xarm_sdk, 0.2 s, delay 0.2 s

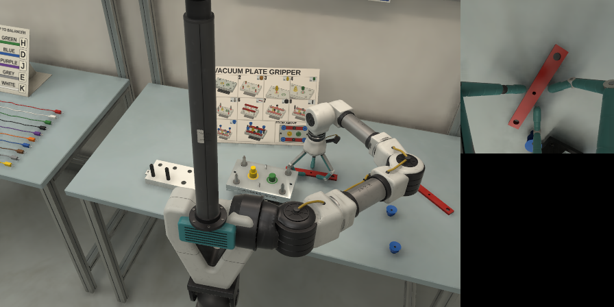R 572 -231 -11, 0 0 -100, -100 4 0, 45, tips 0 -29 167, 25 14 167, -25 14 167. Base. Camera -662 -225 1246, 71 17 -68, 22 -98 -2
arm.set_servo_cartesian([571.5, -230.6, -11.3, 179.8, 0.1, -92.4])
arm.set_gripper_position(221)
arm.move_thumb(0.0, -29.2, 167.3)
arm.move_index(25.4, 14.4, 167.4)
arm.move_middle(-25.3, 14.3, 167.4)
base.move(0.0, 0.0, 0.0)

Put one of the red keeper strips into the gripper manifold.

arm.set_servo_cartesian([571.7, -230.2, -22.3, 179.9, 0.1, -92.4])
arm.set_gripper_position(205)
arm.move_thumb(0.0, -26.9, 167.0)
arm.move_index(22.4, 13.4, 167.4)
arm.move_middle(-23.3, 13.3, 167.4)
base.move(0.0, -0.2, 0.0)
